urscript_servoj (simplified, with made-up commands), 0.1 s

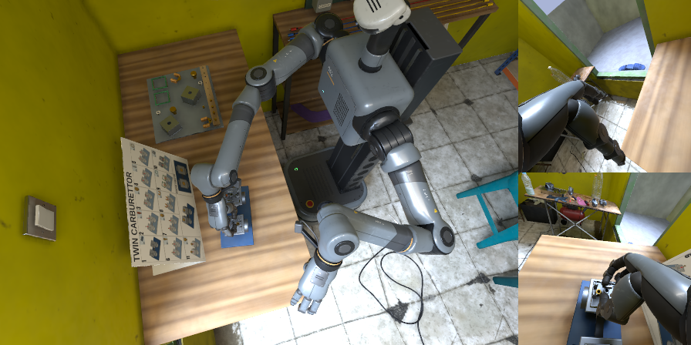R joints 89 -1 -67 42 102 -60 -1, 569 260 109, -37 7 -93, 46 88 -11, 4, tips 17 32 108, 25 61 110, 6 43 70, -13 41 62. L joints -15 71 34 130 51 -103 65, 423 510 238, 1 0 -100, -64 -77 0, 96, tips 17 13 122, 29 -106 123, 6 -107 125, -18 -107 121. Torso joints 606. Base. Camera 523 502 1064, -8 -38 -92, -96 29 -3
right: servoj([1.5592, -0.0192, -1.1734, 0.7401, 1.7833, -1.0511, -0.0090])
right: rq_move(244)
right: set_thumb([0.017, 0.032, 0.108])
right: set_index([0.025, 0.061, 0.110])
right: set_middle([0.006, 0.043, 0.070])
right: set_ring([-0.013, 0.041, 0.062])
left: servoj([-0.2592, 1.2389, 0.5996, 2.2663, 0.8872, -1.8014, 1.1277])
left: rq_move(0)
left: set_thumb([0.017, 0.013, 0.122])
left: set_index([0.029, -0.106, 0.123])
left: set_middle([0.006, -0.107, 0.125])
left: set_ring([-0.018, -0.107, 0.121])
set_torso([0.606])
set_base([0.000, 0.000, 0.0000])

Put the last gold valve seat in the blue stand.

right: servoj([1.5134, 0.1326, -1.1767, 0.9227, 1.7639, -1.0595, -0.0101])
right: rq_move(245)
right: set_thumb([0.017, 0.032, 0.107])
right: set_index([0.025, 0.061, 0.109])
right: set_middle([0.006, 0.043, 0.074])
right: set_ring([-0.013, 0.041, 0.066])
left: servoj([-0.2573, 1.2416, 0.5971, 2.2673, 0.8879, -1.8027, 1.1309])
set_base([0.000, 0.000, -0.0002])
